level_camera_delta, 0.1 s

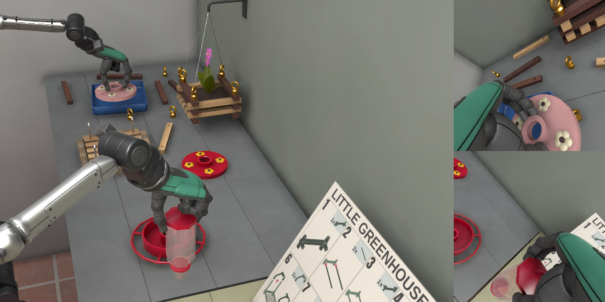R -74 667 828, -1 100 2, 80 0 60, 47, tips 16 16 124, 24 77 125, 6 80 125, -10 43 56, -22 41 51. L -318 782 1616, 0 100 -1, -80 -1 -60, 36, tips 15 -16 124, 24 -66 125, 6 -68 125, -10 -43 56, -22 -42 51. Base. Camera 881, 1 53 85, 100 -2 0

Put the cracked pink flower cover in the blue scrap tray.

R500500500500500500485t503529493i498486497m500485496r500500500l500500500 L486520546501492500485t501476495i499510497m500512495r500500500l500500500 B500500500
